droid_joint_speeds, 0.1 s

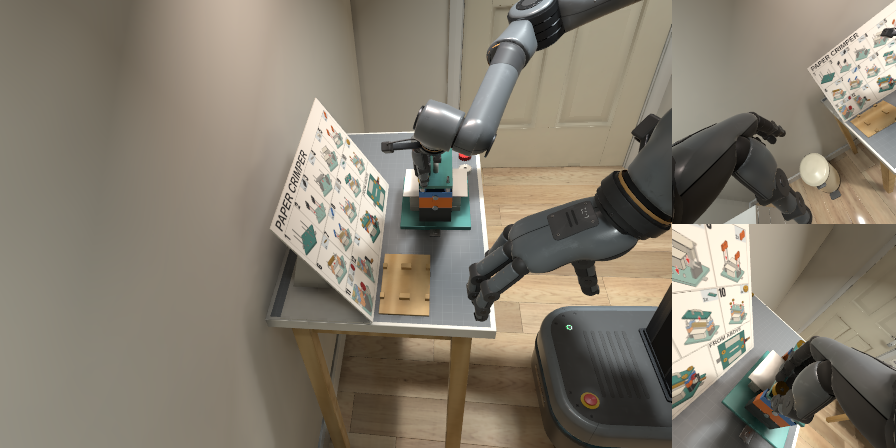R joints 68 17 -74 73 54 -115 152, 589 -42 944, 0 0 -100, 6 -100 0, 18, tips 16 28 123, 25 62 125, 6 62 124, -14 43 57. L joints -26 88 38 105 -92 67 -172, 478 427 1159, 0 0 -100, -100 -1 0, 96, tips 17 13 122, 29 -106 123, 6 -107 125, -18 -107 121. Torso joints 728. Base. Camera 604 778 1609, 17 -70 -69, -99 -10 -14

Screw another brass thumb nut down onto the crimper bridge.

[0.00, 0.00, 0.00, 0.01, 0.00, -0.01, 0.01, 0.77, -0.002, -0.013, 0.001, 0.000, 0.009, 0.000, 0.000, 0.010, 0.000, 0.000, 0.000, 0.000, 0.00, -0.01, 0.01, 0.00, 0.00, 0.01, 0.00, 0.00, 0.000, 0.000, 0.000, 0.000, 0.000, 0.000, 0.000, 0.000, 0.000, 0.000, 0.000, 0.000, 0.000, 0.000, 0.000, 0.00]
